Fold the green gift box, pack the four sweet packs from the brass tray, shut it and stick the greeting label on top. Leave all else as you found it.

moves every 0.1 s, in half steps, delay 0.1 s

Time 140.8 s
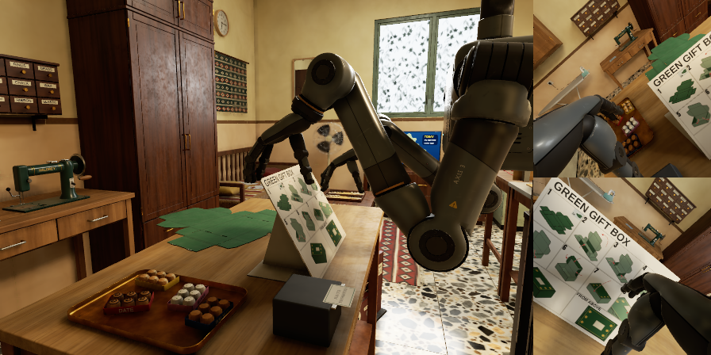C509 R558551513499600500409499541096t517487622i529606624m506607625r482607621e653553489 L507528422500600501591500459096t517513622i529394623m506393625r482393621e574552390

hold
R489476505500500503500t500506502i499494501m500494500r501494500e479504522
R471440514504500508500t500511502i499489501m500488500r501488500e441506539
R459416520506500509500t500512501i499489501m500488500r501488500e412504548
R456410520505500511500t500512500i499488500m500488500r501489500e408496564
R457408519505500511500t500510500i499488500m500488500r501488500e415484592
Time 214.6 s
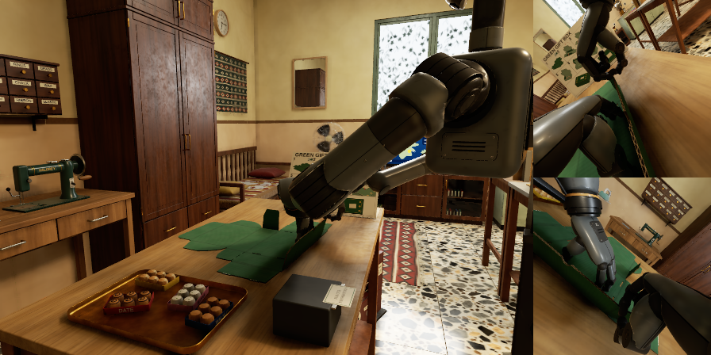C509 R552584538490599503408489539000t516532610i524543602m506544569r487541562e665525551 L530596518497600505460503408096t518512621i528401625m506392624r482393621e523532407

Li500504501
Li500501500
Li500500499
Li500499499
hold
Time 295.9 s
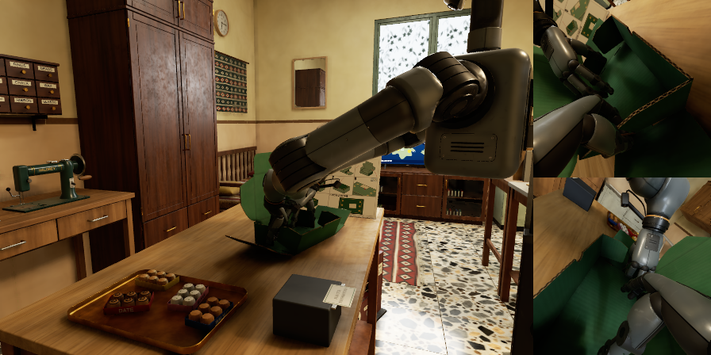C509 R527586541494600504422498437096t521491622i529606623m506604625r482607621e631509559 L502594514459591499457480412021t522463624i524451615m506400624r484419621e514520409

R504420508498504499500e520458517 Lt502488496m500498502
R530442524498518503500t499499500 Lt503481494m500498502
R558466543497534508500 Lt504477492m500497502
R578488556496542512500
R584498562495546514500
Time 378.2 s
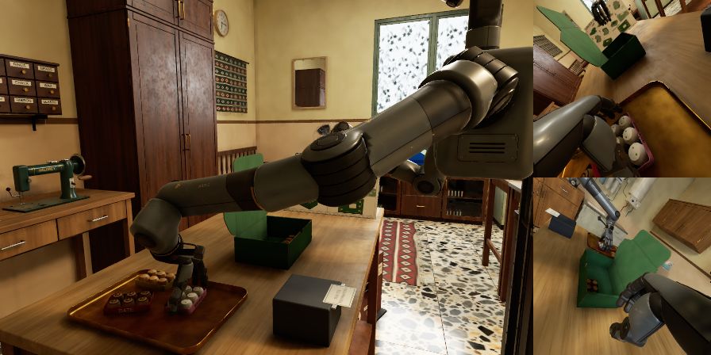C509 R540558552485598490417482447028t517524624i526569625m506569624r485569621e637548532 L455596426494600503478502403096t517517620i529390621m506389622r482389619e526517371

hold
hold
L501498498t500496502i500503502m500502502r500503501
L501494498t500491503i499508503m500508502r501508502
Lt500488504i499511503m500512502r501511502
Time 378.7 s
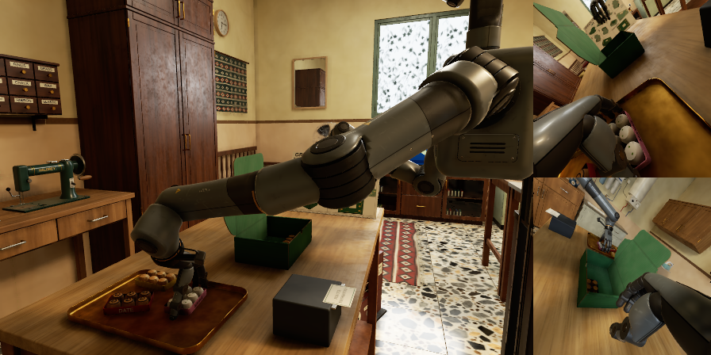C509 R540558552485598490417482447028t517524624i526569625m506569624r485569621e637548532 L455597426493600504478502403096t517517620i529390622m506389623r482390619e526518371

Lt500496501i500501500m500500499r500505501
Lt500496501i500499500m500496499
Lm500495500
Lt500495502i500506502m500503502r500503500
L500498500t500495502i499508503r500504500
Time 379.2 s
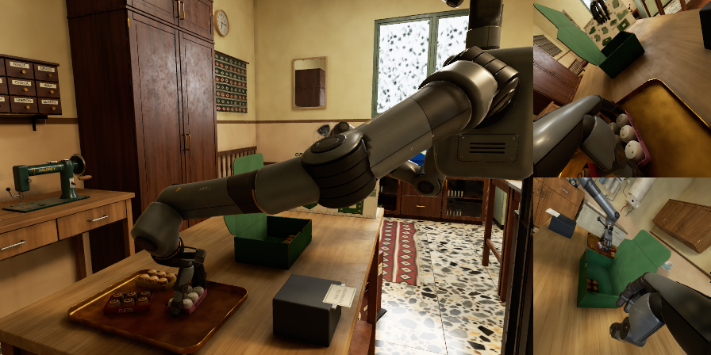C509 R540558552485598490417482447028t517524624i526569625m506569624r485569621e637548532 L455596425493600503478502402096t517509623i529394623m506392623r482398621e526517371

Lm500504501
L500498500t500492502m500503500r500501500
Lr500501500
L498500499
hold
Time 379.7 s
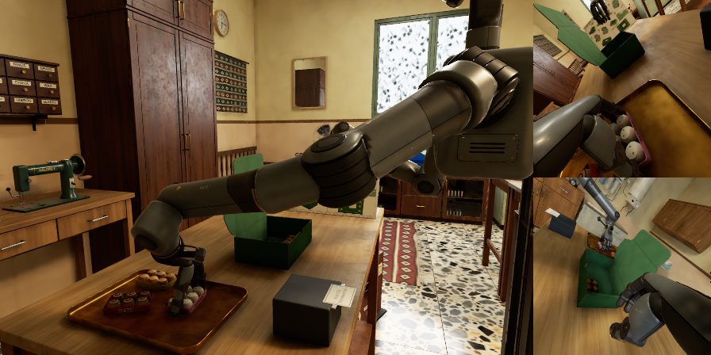C509 R540558552485598490417482447028t517524624i526569625m506569624r485569621e637548532 L455596426493600503478502402096t517510623i529396624m506398625r483400621e526517370

hold
Lt501491502i499508502r500502501
hold
Lt501489503i499508502m500501500
hold
hold
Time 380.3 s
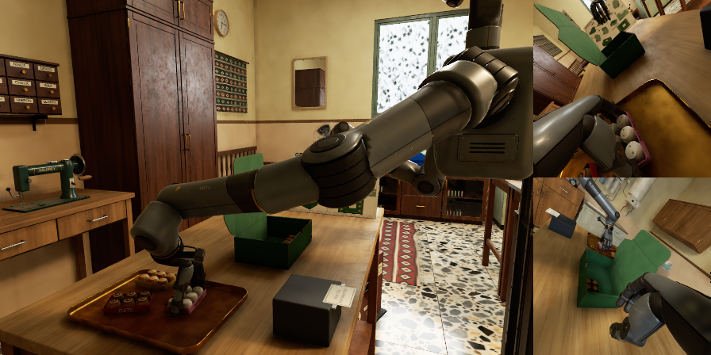C509 R540558552485598490417482447028t517524624i526569625m506569624r485569621e637548532 L455596425493600503478502402095t517509623i529398625m506398625r483401621e526517371

hold
hold
L502474501e499484484
L505444503e498470469
L510416510500502500500
L524408517
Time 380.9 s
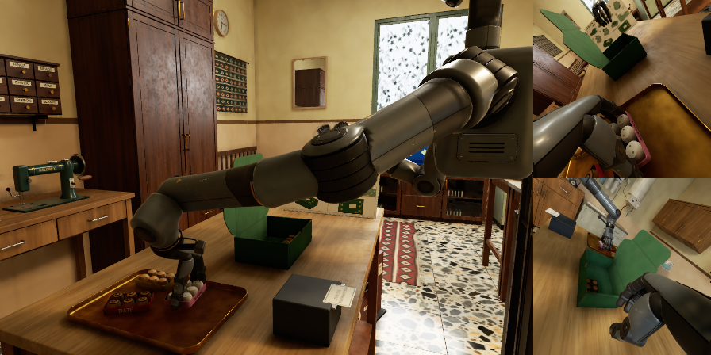C509 R540558553485598490417482447028t517524624i526569625m506569624r485569621e637548532 L455590426493600503478502402095t517509623i529397624m506399625r483400621e526514367

L542418535500504500500
L560440550500508500500
L571464563498508499500
L575478568498508499500
L577486572500508500500t502490503r499501500e501494496
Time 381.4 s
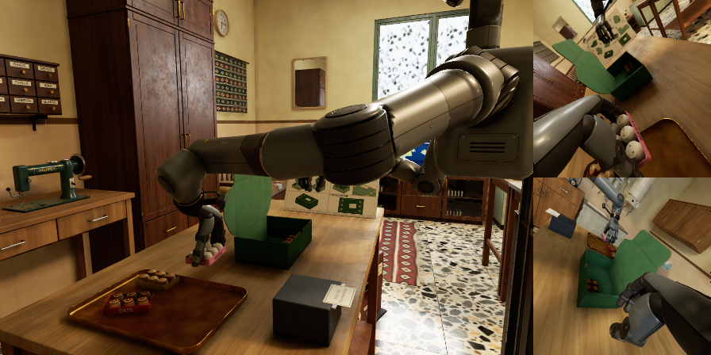C509 R540558552485598490417482447028t517524624i526569625m506569624r485569621e637548532 L468572436493600503473501404095t517509623i529397624m506399625r483400621e528507357

L574486572500508500500e495494504
L569488579500506500500
L562490586501506498500
L553494591501506498500
L544496597
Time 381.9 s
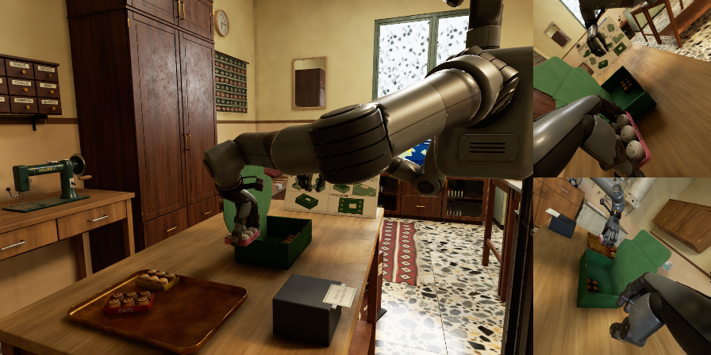C509 R540557552485598490417482447028t517524624i526569625m506569624r485569621e637548532 L487569457493600502467500406095t518509623i529397624m506399625r483400621e527508360

L535500599500504500500
L529500601
L523500602
L519502602502502501500t499491502i500507502r499502500e484508584
L518502599
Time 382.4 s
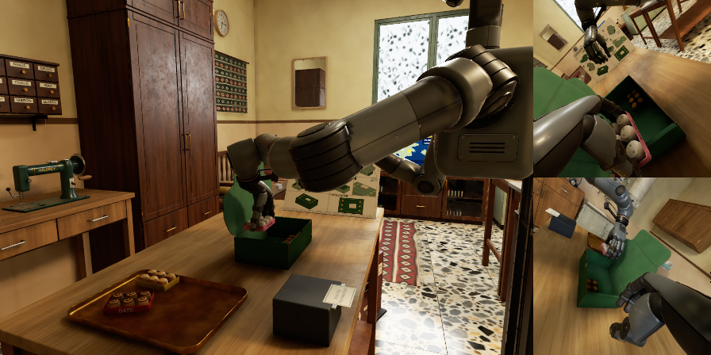C509 R540558552485598490417482447028t517524624i526569625m506569624r485569621e637548532 L496568484494600502464500407095t518509623i529397624m506399625r483400621e522513379

L516500588502502501500
L511500557
L504500525t501491502i500508502r499503501
L501500508
hold
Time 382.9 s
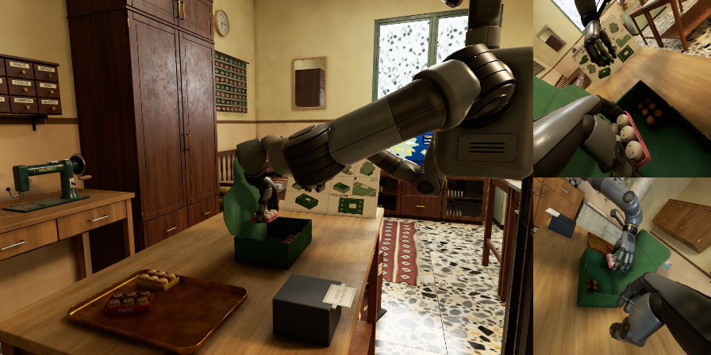C509 R540558553485598490417482447028t517524624i526569625m506569624r485569621e637548532 L499569503493600502463500407094t517509623i529397624m506399625r483400621e520514396

Li500506502r499501500
hold
L500502503
L506520526
L509542553
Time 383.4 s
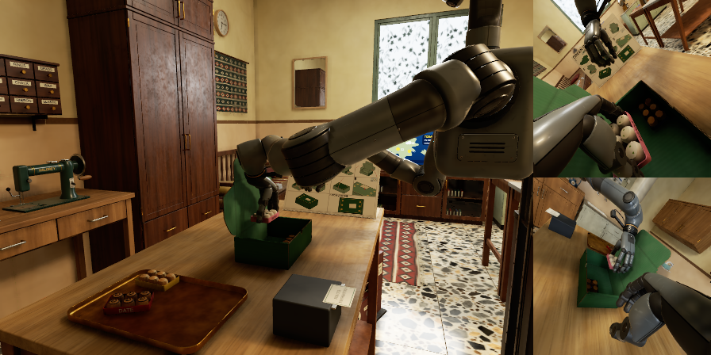C509 R540558553485598490417482447028t517524624i526569625m506569624r485569621e637548532 L499569503493600503463500407095t517509623i529396624m506399625r483401621e520515396

L512554565
L513558561
L512558543t501491502i500508502r499501500
L507556525i500508502r499501500
L503550510i500508502r499502500
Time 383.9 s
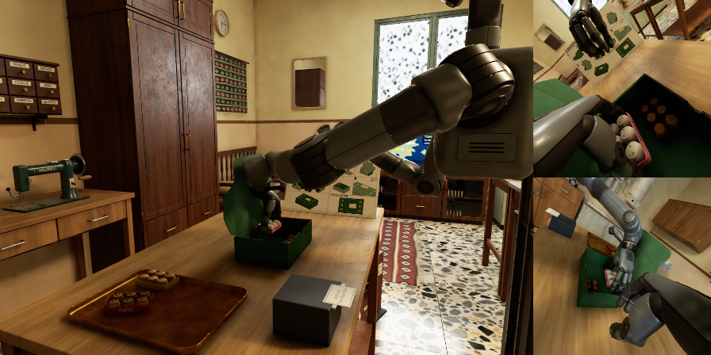C509 R540558553485598490417482447028t517524624i526569625m506569624r485569621e637548532 L502583517494600503463500407095t517509623i529396624m506399625r483401621e525519413

L502540504i500507502r499502501
L500536500500502500500i500507502r499502501
L500530500t500492502i500507502r499502500
L500518500i500508502r499501500
Li500507502r499501500
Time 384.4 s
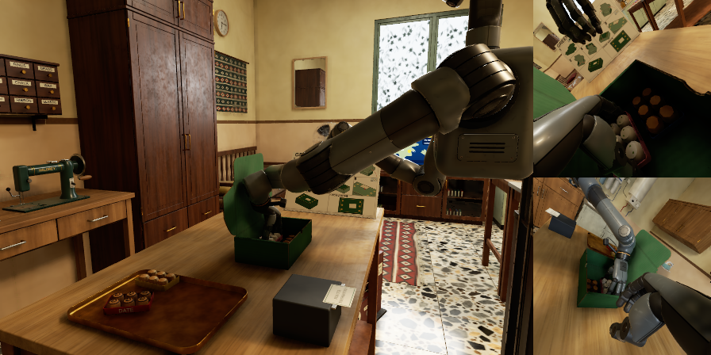C509 R540558553485598490417482447028t517524624i526569625m506569624r485569621e637548532 L503594519494600503462500408094t517509623i529397624m506399625r483401622e529522418

Li500507502r499502500
Li500506502r499502500
Li500507502r499501500
Li500508502r499502500
Lt500495501i500504501r499501500
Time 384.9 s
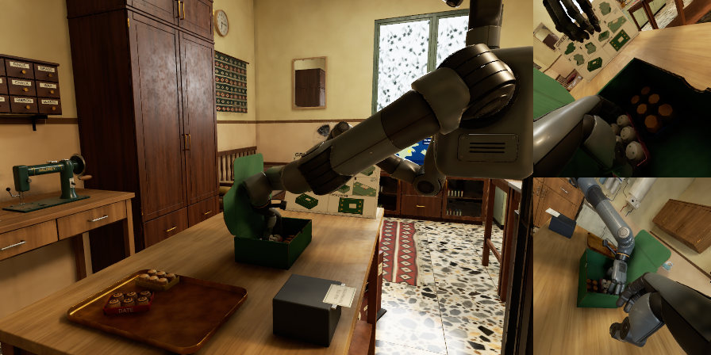C509 R540558552485598490417482447028t517524624i526569625m506569624r485569621e637548532 L503595519494600503462500408095t517509623i529397624m506399625r483401621e529523418

L501500498t500499500i500499500r500501500
Lt500501500m500499500r500499500
L500500500t500502500i500498500m500498500r500498500
L498494499507500497500t500502500i500498500m500497500r500497500
L498488496521502491500m500500499r500497500
L496484495531502488500t500495502i500503501m500499500r500496500
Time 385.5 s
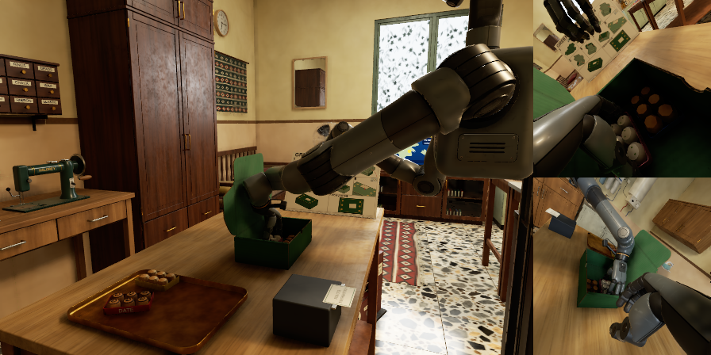C509 R540558553485598490417482447028t517524624i526569625m506569624r485569621e637548532 L503595519494600505462502408096t517512622i529394624m506397625r483399621e529523417

L498482496535502485500t500491503i500505502m500501501
L500482503535502485500t500499500i500501501m500498500e508518479
L504484508535502485500t500502499
L505486511534502487500t500505499
L507488510532504486500
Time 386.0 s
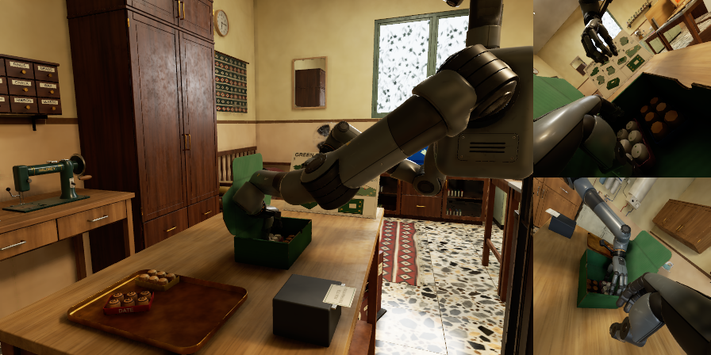C509 R540557552485598490417482447028t517524624i526569625m506569624r485569621e637548532 L503590520507593535462535414096t517509623i529397625m506396625r482395621e531529410

L502476501515502493500
L493454485488500504500
L486434471468498514500
L483420461458496517500
L483434441464492513500e455438443
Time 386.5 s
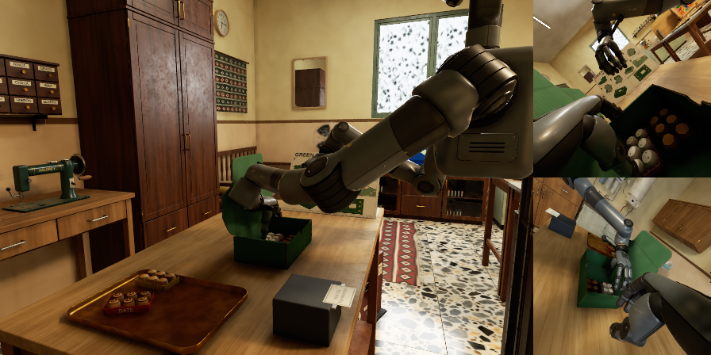C509 R540558553485598490417482447028t517524624i526569625m506569624r485569621e637548532 L502580518508593537462537415096t517511622i529397625m506395624r482395621e529527405

L481464416481488506500e475466418
L481486396494486498500e495488396
L478492389498484496500
L478492389500484497500
L480492390498484499500
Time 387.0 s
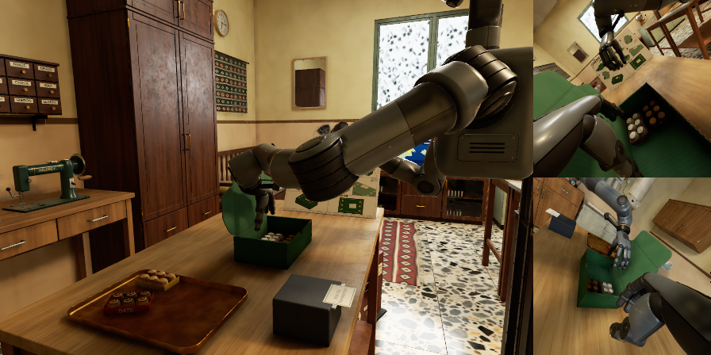C509 R540558552485598490417482447028t517524624i526569625m506569624r485569621e637548532 L497570495500598521471520406096t517511622i529397625m506395624r482395621e523518383

L480492393497484498500
L480492393497482498500
L476494392497480498500e529464418
L472496391498480496500
L460498401496474495500
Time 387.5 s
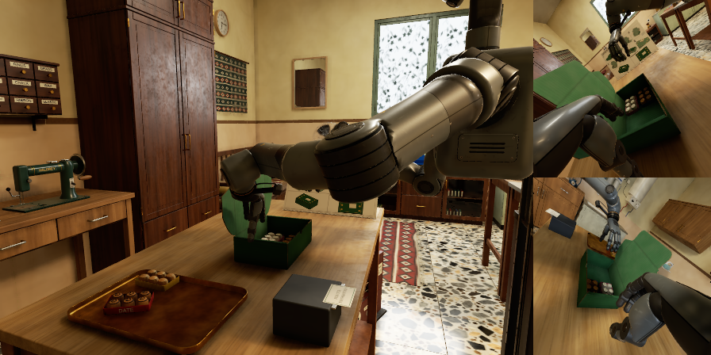C509 R540558552485598490417482447028t517524624i526569625m506569624r485569621e637548532 L491568465498598519487518403096t517511622i529397625m506395624r482395621e531512357

L444504409493464495500
L430510423493454495500
L418512437493448495500
L410514451493444495500
L406512467493442495500
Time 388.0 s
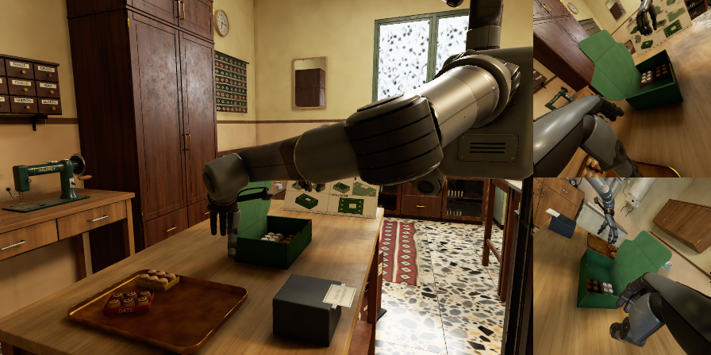C509 R540558552485598490417482447028t517524624i526569625m506569624r485569621e637548532 L475570442497599513524514404096t517511622i529397625m506395624r482395621e537505346

L403514485493442495500
L403514502493442495500
L402514521492444497500
L400512537491444496500
L407512552492448497500
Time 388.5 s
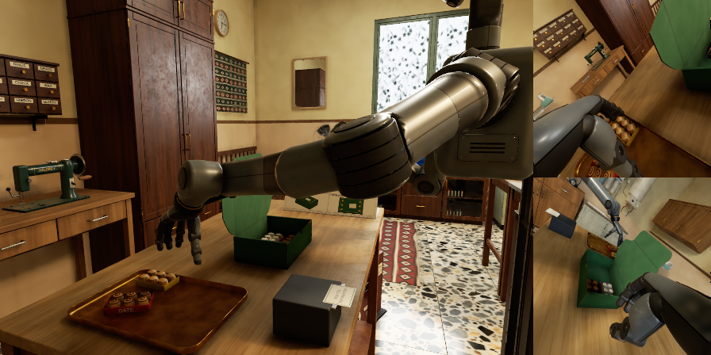C509 R540557552485598490417482447028t517524624i526569625m506569624r485569621e637548532 L449574438498600506570505429096t517511622i529397625m506395624r482395621e531512357

L416510563494454498500
L439508555496466499500
L467502536497480500500
L488500516
L498498506499498502500
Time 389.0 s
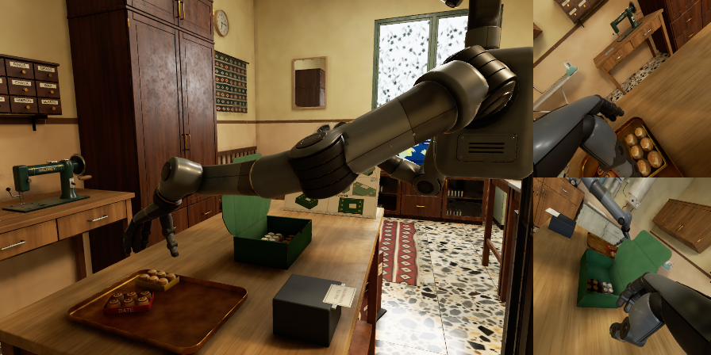C509 R540558553485598490417482447028t517524624i526569625m506569624r485569621e637548532 L430577451501600500591499458096t517511622i529397625m506395624r482395621e522517384

R500498497 L500500500
hold
hold
hold
L502526501t500501500i500497499m500498500r500498500e502502504
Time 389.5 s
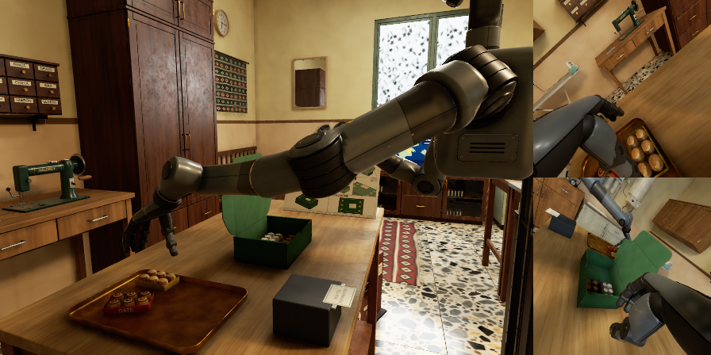C509 R540558552485598490417482447028t517524624i526569625m506569624r485569621e637548532 L430576451500600500591500459096t517511622i529397625m506395624r482395621e522517385

L503550500502500501500t500508497i501492496m500493498r499493498
L503560500500502503500t500507497
L503556500500502503500
L502550501t500500499i501494497r500499499
R502500501 L500542500t500499500
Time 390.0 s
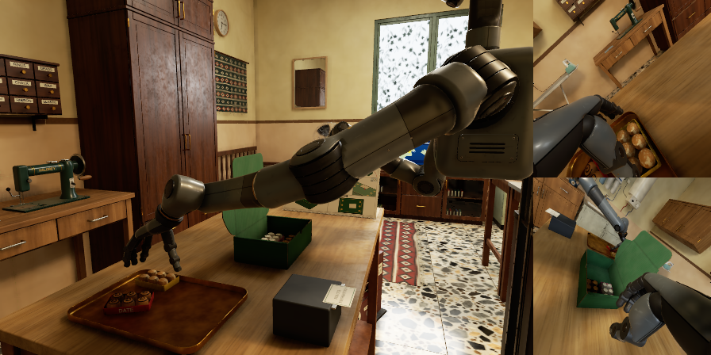C509 R540558552485598490417482447028t517524624i526569625m506569624r485569621e637549532 L430588451499600500591501458096t517518620i529394623m506389623r482389619e524520388

L500540500
L500536500
L500522500
Li501495498
Li500496498
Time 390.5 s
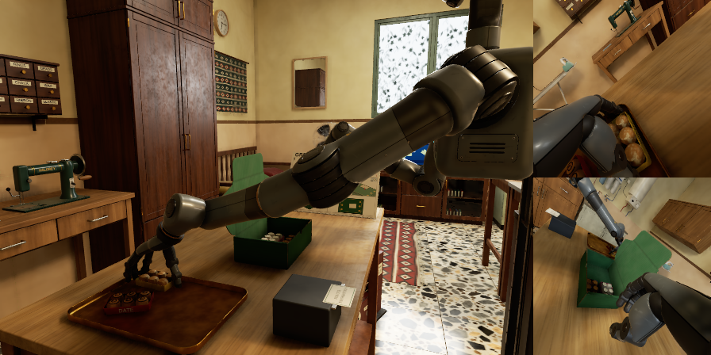C509 R540558553485598490417482447028t517524624i526569625m506569624r485569621e637548532 L430597451498600501591502458096t517517620i529392622m506388622r482389619e525523393

Li500498498
Lt500497502i499507503m500503502r500502501
L501500498t500492504i499513504m500509503r501508502
L501496498t500487504m500512502r501512502
L501496498t500498501i500504501m500513502
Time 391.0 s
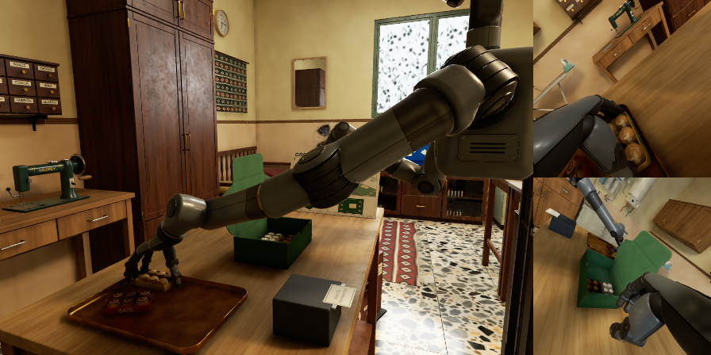C509 R541558552485598490417482447028t517524624i526569625m506569624r485569621e637548532 L430597451498600501591502458096t517516621i529395624m506390623r482392620e525523393

Lt500495502i500504502m500497500
Lt501492503i499507502m500492499
Lt501491503i499508502
Lt501493503i499507502m500500499r500502500
Lm500502500
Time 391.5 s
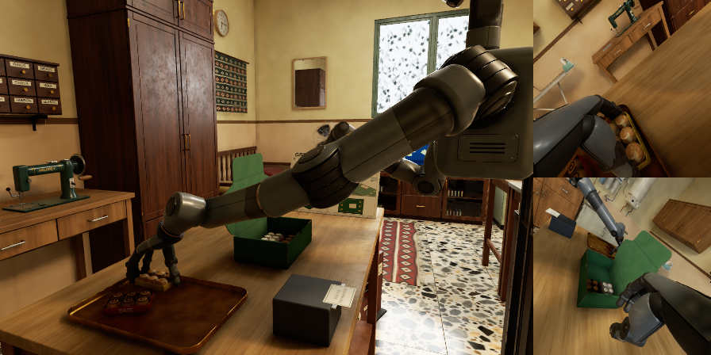C509 R540558553485598490417482447028t517524624i526569625m506569624r485569621e637548532 L430596451499600500591501458096t517513622i529398624m506391624r483400621e525523392

hold
hold
L500498500
hold
L500498500
L500498500
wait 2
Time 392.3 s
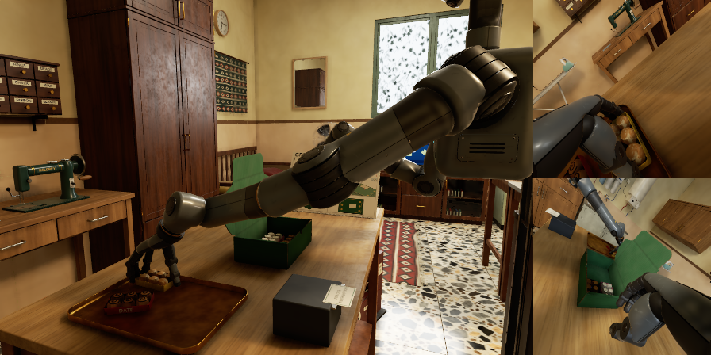C509 R540558552485598490417482447028t517524624i526569625m506569624r485569621e637549532 L430596451499600500591501458096t517513622i529398625m506393624r483402621e525523392

hold
L500498500t500494502r500500501
hold
hold
L500498500
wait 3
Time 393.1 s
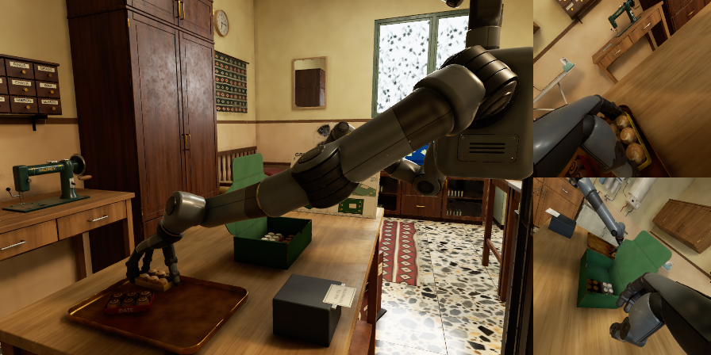C509 R540558552485598490417482447028t517524624i526569625m506569624r485569621e637548532 L430596451499600500591501458096t517513622i529398625m506393624r483401622e525523392

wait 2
L500498500
L500496500
L500494500
L500494500
L501492498
L501490498
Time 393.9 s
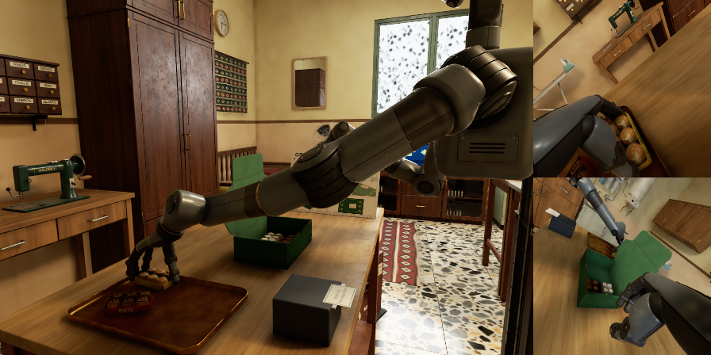C509 R540558553485598490417482447028t517524624i526569625m506569624r485569621e637548532 L430594451499600500591502458096t517513622i529398625m506393624r483401622e525522391

L501486498
L500482500
L500478500
L500476500
hold
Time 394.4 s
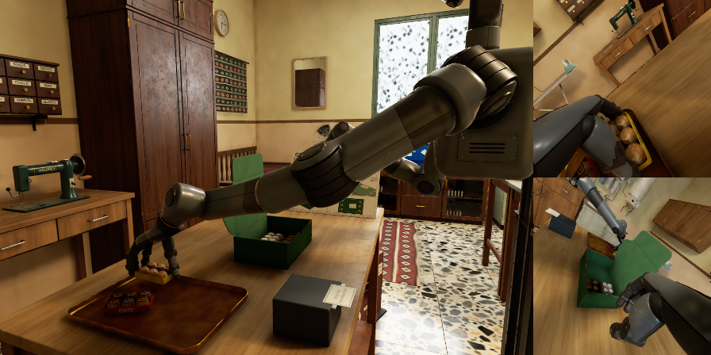C509 R540558552485598490417482447028t517524624i526569625m506569624r485569621e637548532 L430590451499600500591502458096t517513622i529398625m506393624r483401622e524522389

L500494500
hold
hold
L502518501
L502534501
L500534500
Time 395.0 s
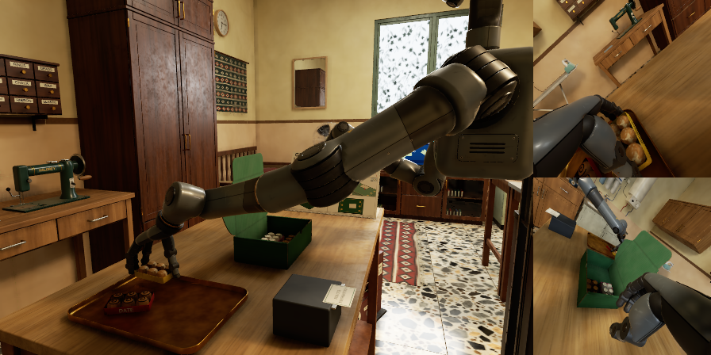C509 R540558552485598490417482447028t517524624i526569625m506569624r485569621e637548532 L430592451499600500591501458096t517513622i529398625m506393624r483401622e524521389

L498522499
L501510498
hold
hold
L500500500
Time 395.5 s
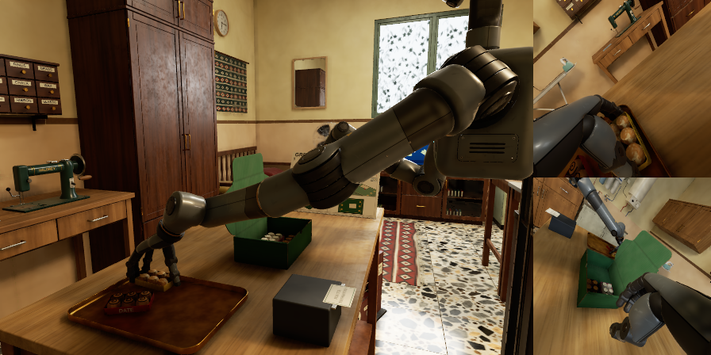C509 R540558552485598490417482447028t517524624i526569625m506569624r485569621e637548532 L430596451499600500591501458096t516513622i529398625m506393624r483401622e525523392

Lt500496501i500504501
Lt500498500i500501500
L500498500t500501500i500499500m500499500r500499500
L500496500i500498500m500498500r500498500
Lt500503499i500498499m500497499r500497500
L500498500t500503499i500498499m500497499r500497500
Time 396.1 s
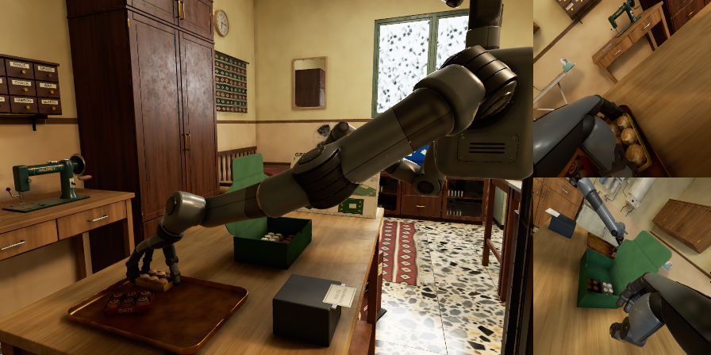C509 R540558552485598490417482447028t517524624i526569625m506569624r485569621e637548532 L430596451499600500591501458096t516514621i529396624m506393624r483400622e525523392

hold
Lt500502499i500495498
Lr500499500
Lt501493503i500500499m500502502r500501499
Lt501490504i500503500m500508502r500503499
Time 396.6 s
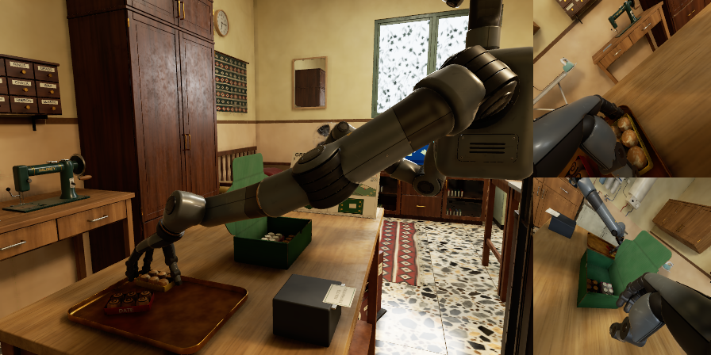C509 R540558552485598490417482447028t517524624i526569625m506569624r485569621e637548532 L430595451499600500591501458096t516518620i529397624m506390623r482397622e525523392

Lt501495502i500499500m500512501r500504500
Lt500492503i500499500m500499500r500501500
Lt500489503i500502500m500496499r500499500
Lt500488504i500506502m500496500
Li500508502
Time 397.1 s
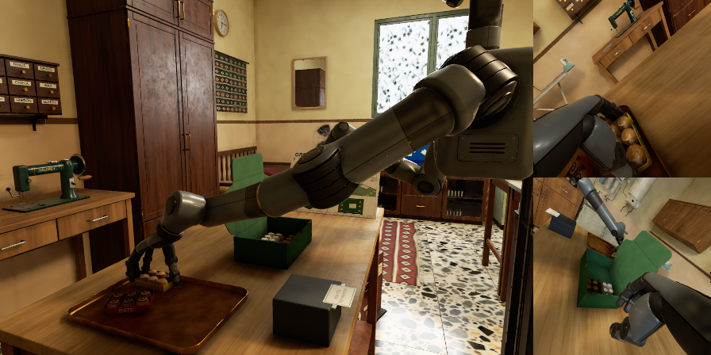C509 R540558552485598490417482447028t517524624i526569625m506569624r485569621e637548532 L430595451499600500591501458096t516511622i529397625m506394624r483400621e525523392

Lt500488503i499511502m500505501r500503501
hold
Lt500489503i499509502
hold
hold
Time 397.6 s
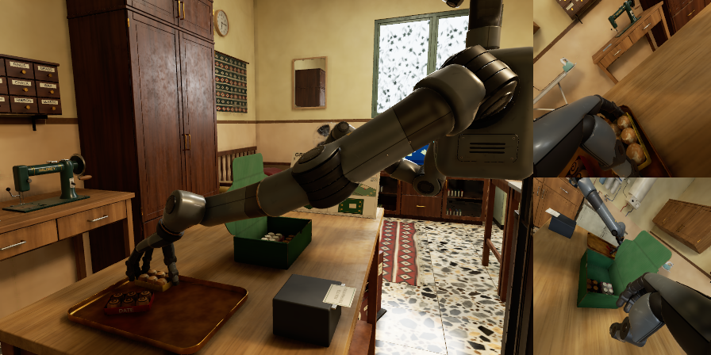C509 R540558552485598490417482447028t517524624i526569625m506569624r485569621e637548532 L430595451499600500591501458094t516510623i528400625m506398625r483400621e525523392

L500500500
L500496500
L500490500
L498480499
L500470497
L500466500
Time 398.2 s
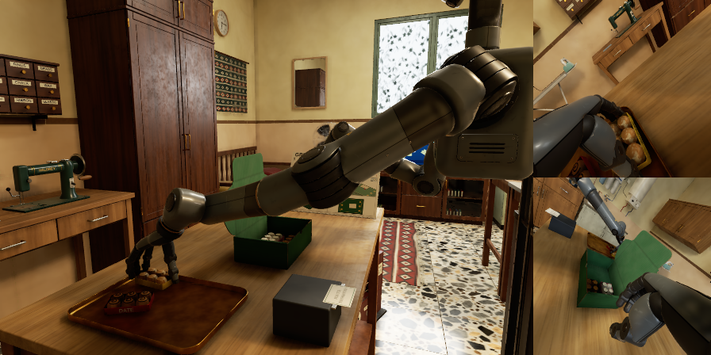C509 R540558553485598490417482447028t517524624i526569625m506569624r485569621e637549532 L430593451499600500591501458094t516509623i528400625m506398625r483400621e525522391

L502480501
L500492500
Lt501491502
hold
L504494498500502500500e497492490
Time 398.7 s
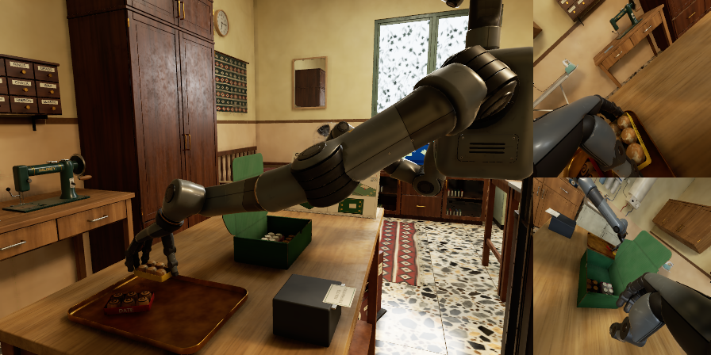C509 R540558553485598490417482447028t517524624i526569625m506569624r485569621e637548532 L430589451499600500591501458094t516509623i528400625m506398625r483400621e524521388

L523464492500514500500
L546434484500528500500
L569432473500540500500
L583450466498548499500
L590468463498552499500
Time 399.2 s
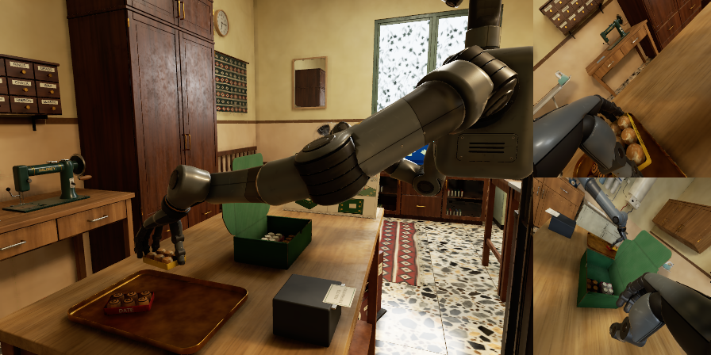C509 R540558552485598490417482447028t517524624i526569625m506569624r485569621e637548532 L441577447498600500579502439093t516509623i528400625m506398625r483400622e527515367

L592480464500554497500
L591486469500554497500e524452429
L591484476500554497500
L590484488500556497500t501490502i500509501
L587484505500556497500
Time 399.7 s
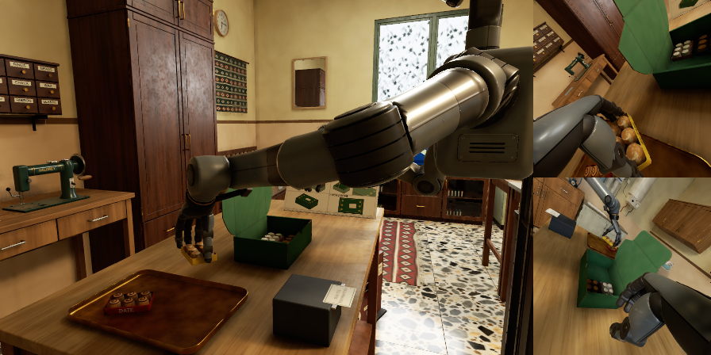C509 R540558552485598490417482447028t517524624i526569625m506569624r485569621e637548532 L463573439498600500545501411093t516509623i528400625m506398625r483400622e532506352

L584484527500554497500
L580486550498552499500
L571488570498548499500
L559490583500540497500
L553494591500532497500
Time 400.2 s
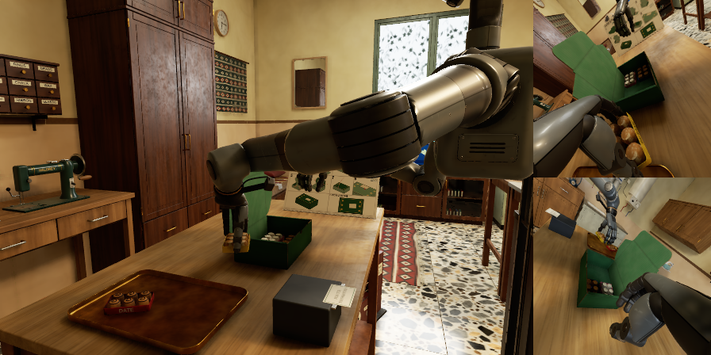C509 R540557552485598490417482447028t517524624i526569625m506569624r485569621e637548532 L484569448499600500499500400092t516508623i528401625m506398625r483400622e532504351

L550498592500524500500
L550500592500520500500
L548500591500518500500e475516566
L548502591500516500500
L547502590500516500500
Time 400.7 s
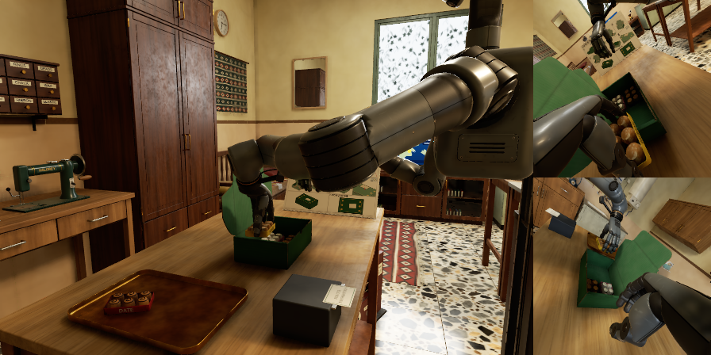C509 R540558552485598490417482447028t517524624i526569625m506569624r485569621e637548532 L498568472500600500475500403092t516508623i528401625m506398625r483400622e524511368

L546502584501516498500
L542502576503514500500
L528502550502508501500
L514500525500504500500
L504498505500502500500
